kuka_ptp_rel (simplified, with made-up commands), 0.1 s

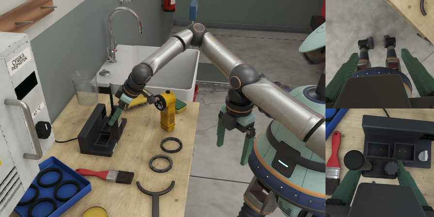R joints -16 119 8 100 -93 62 -111, 465 -527 163, 35 -36 -86, -71 -70 0, 58. L joints 120 3 -81 83 -61 103 -94, 344 -47 282, 0 0 -100, 0 -100 0, 80. Torso joints 364. Camera 868 371 868, -47 -67 -57, -82 57 0

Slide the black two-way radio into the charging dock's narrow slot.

R: PTP_REL {A1 -2.73, A2 0.44, A3 1.54, A4 -3.27, A5 1.43, A6 -1.13, A7 -2.32}
R: GRIP(47.0)
L: PTP_REL {A1 0.01, A2 0.02, A3 0.01, A4 0.05, A5 0.01, A6 0.00, A7 0.03}
